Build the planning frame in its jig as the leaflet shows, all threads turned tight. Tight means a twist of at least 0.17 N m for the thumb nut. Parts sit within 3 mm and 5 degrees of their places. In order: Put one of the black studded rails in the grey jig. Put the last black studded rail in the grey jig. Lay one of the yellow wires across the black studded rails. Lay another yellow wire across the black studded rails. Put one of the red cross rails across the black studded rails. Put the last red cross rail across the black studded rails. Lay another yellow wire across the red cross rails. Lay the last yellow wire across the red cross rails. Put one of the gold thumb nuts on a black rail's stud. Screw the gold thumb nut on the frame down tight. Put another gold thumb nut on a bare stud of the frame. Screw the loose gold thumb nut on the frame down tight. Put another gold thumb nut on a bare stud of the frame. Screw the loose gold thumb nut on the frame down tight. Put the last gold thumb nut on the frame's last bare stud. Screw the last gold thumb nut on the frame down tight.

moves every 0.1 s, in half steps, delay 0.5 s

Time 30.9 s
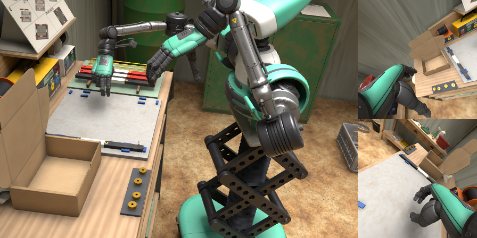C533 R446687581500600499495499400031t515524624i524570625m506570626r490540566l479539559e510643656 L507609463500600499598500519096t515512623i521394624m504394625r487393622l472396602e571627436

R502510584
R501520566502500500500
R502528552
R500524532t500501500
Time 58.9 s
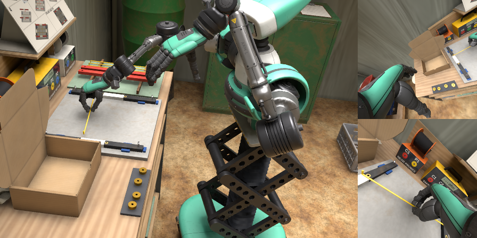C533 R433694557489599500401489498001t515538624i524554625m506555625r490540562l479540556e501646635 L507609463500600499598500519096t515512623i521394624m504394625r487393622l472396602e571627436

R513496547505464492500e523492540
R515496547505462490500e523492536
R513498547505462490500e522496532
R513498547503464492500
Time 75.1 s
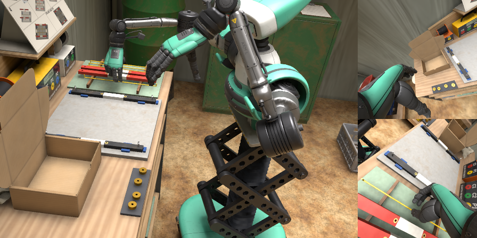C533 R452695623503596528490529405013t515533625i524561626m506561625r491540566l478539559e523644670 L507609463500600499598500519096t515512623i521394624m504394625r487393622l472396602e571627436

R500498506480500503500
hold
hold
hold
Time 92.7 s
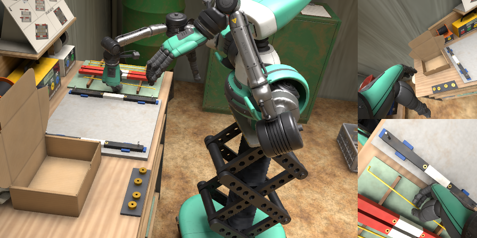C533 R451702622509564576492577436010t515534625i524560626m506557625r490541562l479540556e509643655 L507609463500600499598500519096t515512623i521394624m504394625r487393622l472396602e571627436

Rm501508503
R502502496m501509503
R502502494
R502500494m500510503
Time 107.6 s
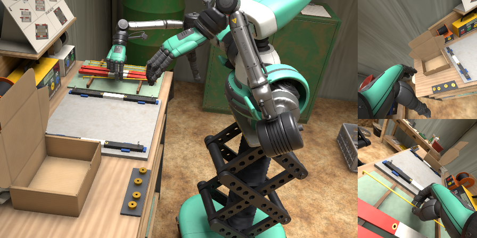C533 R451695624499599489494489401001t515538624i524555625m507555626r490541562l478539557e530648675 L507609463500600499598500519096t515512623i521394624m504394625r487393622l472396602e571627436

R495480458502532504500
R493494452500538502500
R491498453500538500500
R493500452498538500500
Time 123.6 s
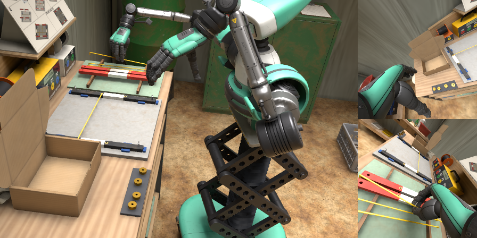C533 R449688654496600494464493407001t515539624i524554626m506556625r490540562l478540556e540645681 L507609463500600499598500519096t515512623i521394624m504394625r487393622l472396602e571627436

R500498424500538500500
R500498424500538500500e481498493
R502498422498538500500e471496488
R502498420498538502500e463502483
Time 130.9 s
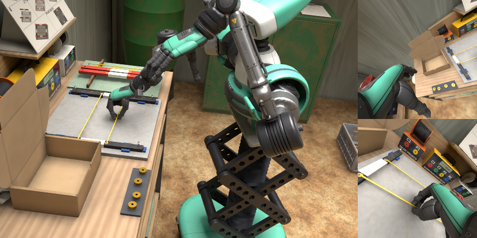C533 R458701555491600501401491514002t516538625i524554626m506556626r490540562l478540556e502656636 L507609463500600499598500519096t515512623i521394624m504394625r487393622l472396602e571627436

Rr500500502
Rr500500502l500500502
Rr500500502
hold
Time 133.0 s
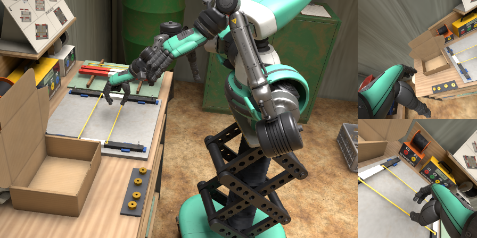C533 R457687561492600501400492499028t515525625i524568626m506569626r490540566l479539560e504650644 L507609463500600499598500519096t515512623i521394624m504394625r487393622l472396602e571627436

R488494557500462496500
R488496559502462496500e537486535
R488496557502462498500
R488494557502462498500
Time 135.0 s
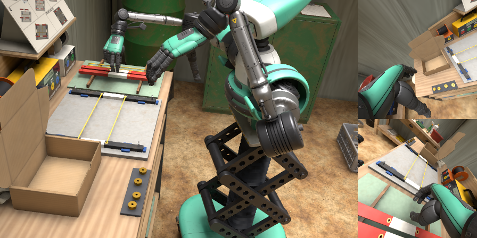C533 R448686629499600499487499401028t515525625i524568626m506569626r490540566l479539560e529647674 L507609463500600499598500519096t515512623i521394624m504394625r487393622l472396602e571627436

hold
R500500500
hold
hold
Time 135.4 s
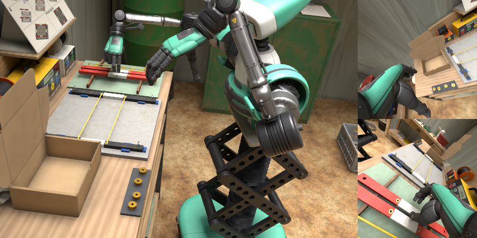C533 R447692639499600499495499400028t515525625i524568626m506569626r490540566l479539560e528648673 L507609463500600499598500519096t515512623i521394624m504394625r487393622l472396602e571627436

R500502500
R502506498
R502510496500498500500
R500510496
R500510496
R502510498
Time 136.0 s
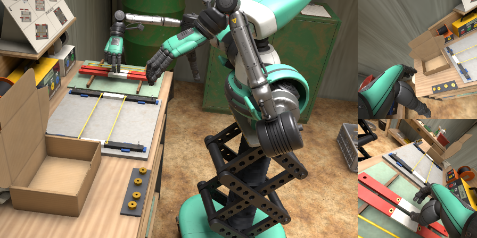C533 R447692639499600500494500400028t515525625i524568626m506569626r490540566l479539560e528648673 L507609463500600499598500519096t515512623i521394624m504394625r487393622l472396602e571627436

R502510498
R500510498
R500510498
R500508494
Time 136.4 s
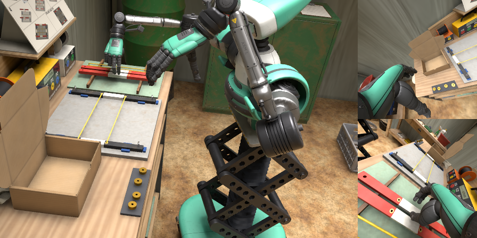C533 R447694638499600500495500400028t515525625i524568626m506569626r490540566l479539560e527648673 L507609463500600499598500519096t515512623i521394624m504394625r487393622l472396602e571627436

R499504490
R499502490
R499502490t500502500
R500502494500500498500
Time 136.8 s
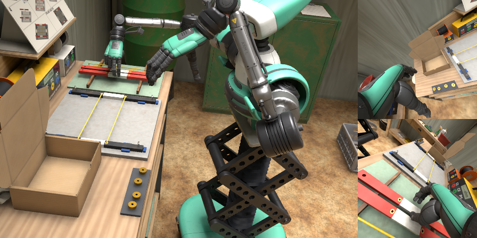C533 R447696638499600500495499400028t515525625i524568626m506569626r490540566l479539560e527649673 L507609463500600499598500519096t515512623i521394624m504394625r487393622l472396602e571627436

Rt500503499
R500502498
Rt500503499
hold
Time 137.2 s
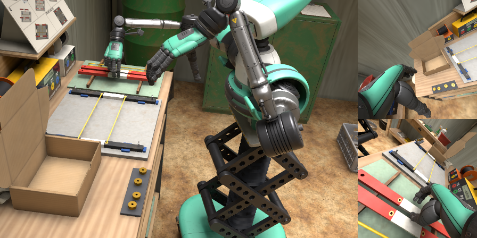C533 R447697636499600500495500400030t515524625i524568626m506569626r490540566l479539560e527649673 L507609463500600499598500519096t515512623i521394624m504394625r487393622l472396602e571627436

hold
hold
R502502502500498502500
R502504504500494502500
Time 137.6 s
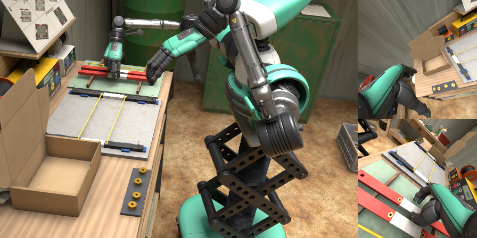C533 R447697635500600500495500400028t515525624i524568626m506569626r490540566l479539560e527649672 L507609463500600499598500519096t515512623i521394624m504394625r487393622l472396602e571627436

R500506504t500499501
R500508500
hold
hold
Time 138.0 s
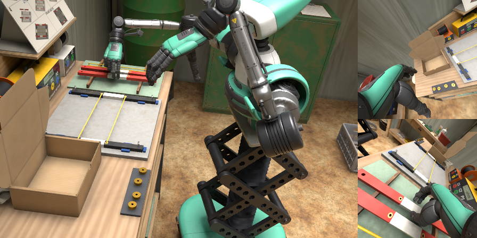C533 R447697635500600500495500400027t515526624i524568626m506569626r490540566l479539560e527650672 L507609463500600499598500519096t515512623i521394624m504394625r487393622l472396602e571627436

hold
Rt501506499i498498500m498497500
hold
Rt501505500i499497500
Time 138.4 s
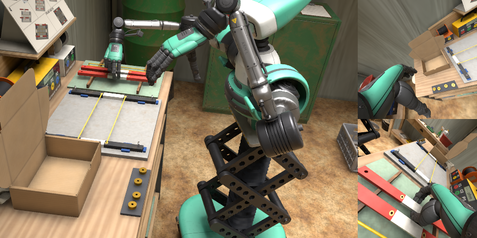C533 R447699636499600500498500400028t515525625i524568626m506569626r490540566l479539560e527650672 L507609463500600499598500519096t515512623i521394624m504394625r487393622l472396602e571627436

Rt500505500m499497500
Rt500507499i500497500
Rt500509499i499497500m499497501
Rt501510498
Rm499497500
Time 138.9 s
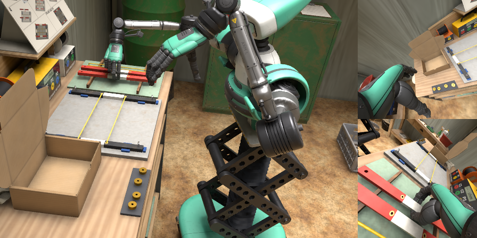C533 R447699636499600500498500400023t516529624i522567626m505567626r490540566l479539560e527650672 L507609463500600499598500519096t515512623i521394624m504394625r487393622l472396602e571627436

Rt500506498m499497500
Rt499504499
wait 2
R500470500
R498442498500502500500
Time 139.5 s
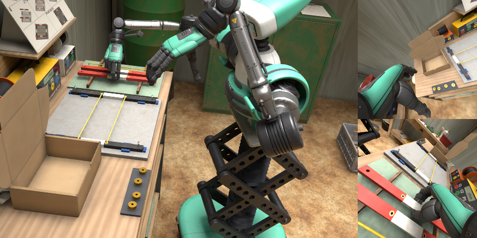C533 R447699636499600500498500400020t515532625i522567627m503566628r490540566l479539560e527650672 L507609463500600499598500519096t515512623i521394624m504394625r487393622l472396602e571627436

R493438482500514500500
R489454465500526500500
R486472451500532500500
R484490447500536500500
R484498445500538500500e502494502
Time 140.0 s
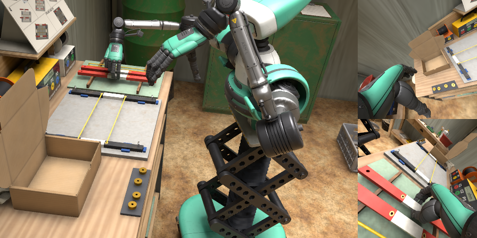C533 R447697636499600500498500400021t515530625i522566627m502566628r490540566l479539560e527650672 L507609463500600499598500519096t515512623i521394624m504394625r487393622l472396602e571627436

R484500445500538500500e500494500
R486498445500538502500e496494498
R486500445500538500500
R484498445498538500500
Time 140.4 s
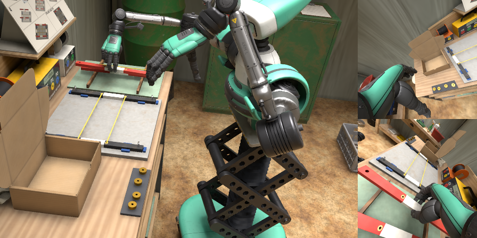C533 R445687629499600500482500402021t514530625i522566627m502566628r490540566l479539560e527647673 L507609463500600499598500519096t515512623i521394624m504394625r487393622l472396602e571627436

R484500445498538502500
R484498447500538502500
R484498445500538500500
R484498445500540500500
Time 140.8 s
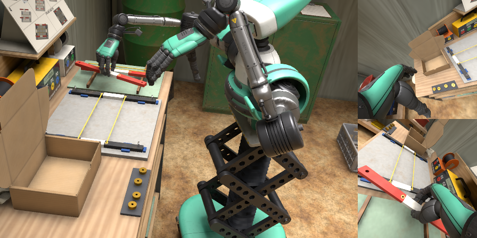C533 R442687617500600501455500411021t514530625i522566627m502566628r490540566l479539560e527646673 L507609463500600499598500519096t515512623i521394624m504394625r487393622l472396602e571627436

R482498443500540500500
R476498442500538500500
R467500438500538500500e456494451
R459502435500538500500
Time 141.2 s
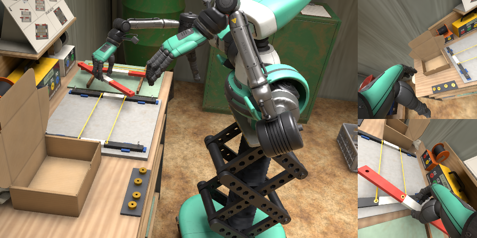C533 R438687605500600500431500427021t514530625i522566627m502566628r490540566l479539560e523646670 L507609463500600499598500519096t515512623i521394624m504394625r487393622l472396602e571627436

R451500429500538502500
R440502424500538502500
R432504423500538502500
R428506421500538500500
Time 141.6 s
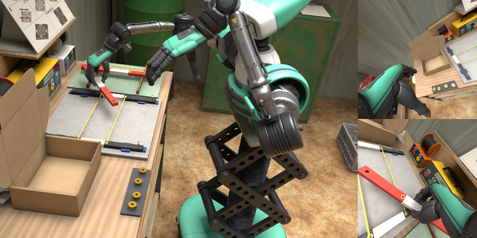C533 R434687593500600500413500450021t514530625i522566627m502566628r490540566l479539560e516646663 L507609463500600499598500519096t515512623i521394624m504394625r487393622l472396602e571627436

R430506423500536500500
R445510436500526502500
R462514451500516502500
R480510475
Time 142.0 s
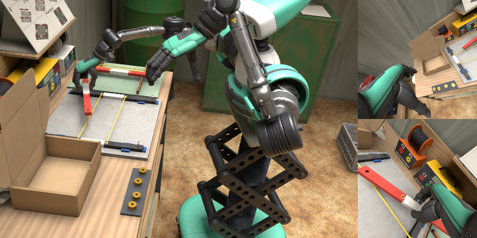C533 R423687578500600500403500476021t514530625i522566627m502566628r490540566l479539560e505646647 L507609463500600499598500519096t515512623i521394624m504394625r487393622l472396602e571627436

hold
hold
hold
hold
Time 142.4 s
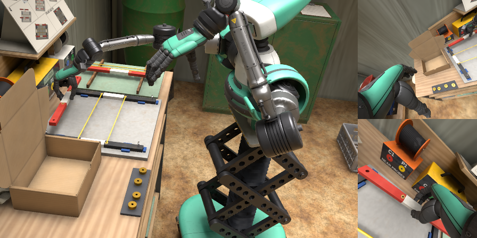C533 R408689562501600500400501501021t514530625i522566627m502566628r490540566l479539560e497645619 L507609463500600499598500519096t515512623i521394624m504394625r487393622l472396602e571627436

hold
R500500498502500502500
R500502496502502504500
R500504496
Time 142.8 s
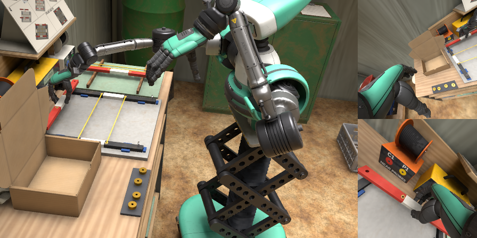C533 R406690559500600500400500504021t514530625i522566627m502566628r490540566l479539560e497645612 L507609463500600499598500519096t515512623i521394624m504394625r487393622l472396602e571627436

R502506498502502500500
R500506500
R500504500
R500504502e502496504
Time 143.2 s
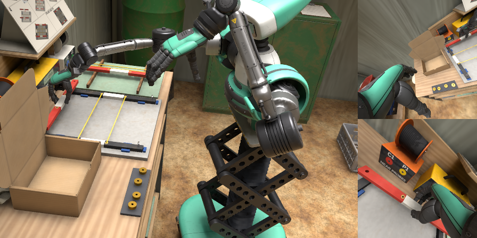C533 R406691559500600500400500504021t514530625i522566627m502566628r490540566l479539560e497645612 L507609463500600499598500519096t515512623i521394624m504394625r487393622l472396602e571627436

R500506502e502496504
R500504502
R502506500
R500508500
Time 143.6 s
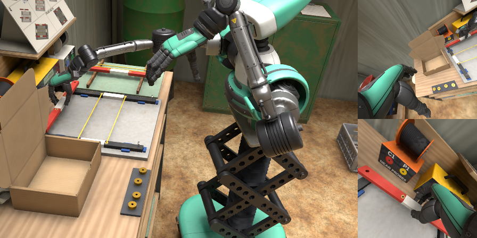C533 R406692558499600502400499505021t514530625i522566627m502566628r490540566l479539560e497646611 L507609463500600499598500519096t515512623i521394624m504394625r487393622l472396602e571627436

R500508500
R500506500
R502506502
R502506502
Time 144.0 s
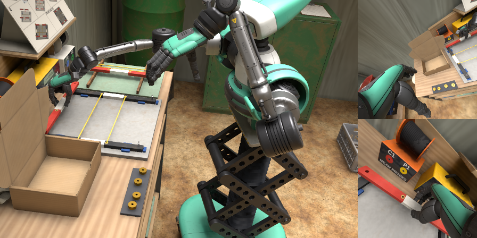C533 R406693558499600502400499505021t514530625i522566627m502566628r490540566l479539560e497646611 L507609463500600499598500519096t515512623i521394624m504394625r487393622l472396602e571627436

R500506500
R500506500
R500508500
R500508500
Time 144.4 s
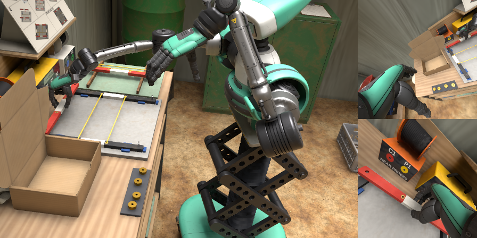C533 R406695558499600502400499505021t514530625i522566627m502566628r490540566l479539560e497646611 L507609463500600499598500519096t515512623i521394624m504394625r487393622l472396602e571627436

R500506500
R500504500
hold
hold
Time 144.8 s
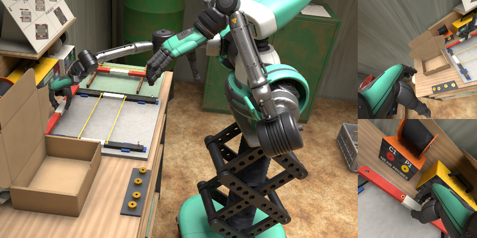C533 R406697558499600502400499505021t514530625i522566627m502566628r490540566l479539560e497647611 L507609463500600499598500519096t515512623i521394624m504394625r487393622l472396602e571627436

hold
Rt500501500i500499500m500499500
Rt501500500i500501500m500500501
Rt500499500m500501500
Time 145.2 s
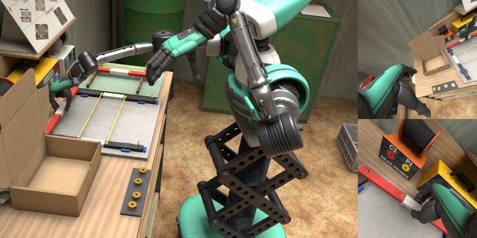C533 R406698558499600502400499505021t514530625i522566627m502566628r490540566l479539560e497648610 L507609463500600499598500519096t515512623i521394624m504394625r487393622l472396602e571627436

Rt500498500i500502500m500502500
Rt500498500i500502500m500503499
Rt500497500i499503500
Rt500495499i500504499m501505498
Ri501502499m503502498
Rt501498499i502500499m503500498
Rm503499499
Ri501499500m502499500
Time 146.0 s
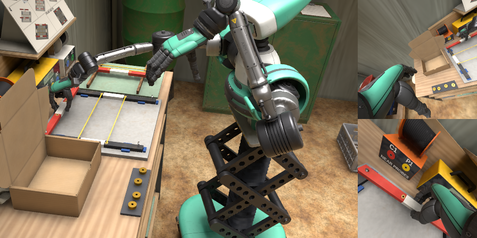C533 R406699558499600502400499505025t514528625i522568627m502568628r490540566l479539560e497648610 L507609463500600499598500519096t515512623i521394624m504394625r487393622l472396602e571627436

Ri501499500m501499500
hold
hold
R502484502
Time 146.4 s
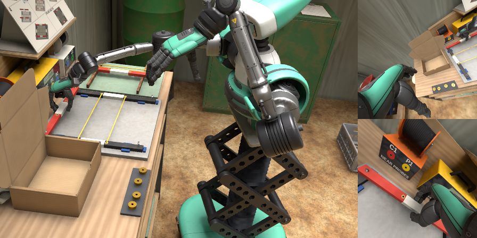C533 R406699558499600502400499505032t514524624i522571626m505571626r490540566l479539560e498648610 L507609463500600499598500519096t515512623i521394624m504394625r487393622l472396602e571627436

R500458504
R505444514500492500500
R520450533500480500500
R530466550498470500500
R536484559498466498500
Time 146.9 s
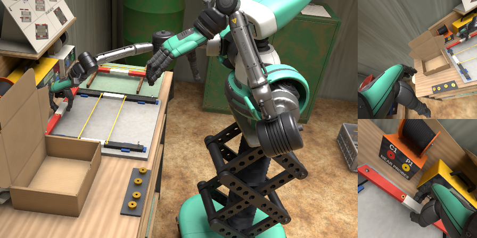C533 R406698558499600502400499505031t515524624i524570626m506570626r490540566l479539560e498648610 L507609463500600499598500519096t515512623i521394624m504394625r487393622l472396602e571627436

R538494559500464498500e521500597
R538496559500464498500
R538494559500464498500
R538494559498464498500
